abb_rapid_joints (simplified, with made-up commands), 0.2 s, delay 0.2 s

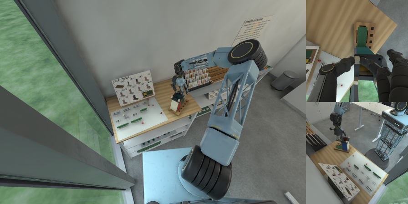R joints 38 62 46 93 122 -53 -13, 771 -111 239, -2 -5 -100, -70 -71 5, 9, tips 0 -17 174, 30 95 176, 0 15 176, -30 95 177. Torso joints 763. Camera 14 196 1086, 60 -6 -80, -10 -100 0
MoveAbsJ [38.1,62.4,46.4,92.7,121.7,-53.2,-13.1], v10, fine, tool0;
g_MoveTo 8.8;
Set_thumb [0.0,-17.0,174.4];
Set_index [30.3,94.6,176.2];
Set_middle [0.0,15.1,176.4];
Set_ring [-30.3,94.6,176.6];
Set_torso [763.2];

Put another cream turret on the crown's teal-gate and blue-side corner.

g_MoveTo 10.5;
Set_thumb [0.0,-18.2,174.4];
Set_index [30.3,94.2,176.3];
Set_middle [0.0,16.2,176.5];
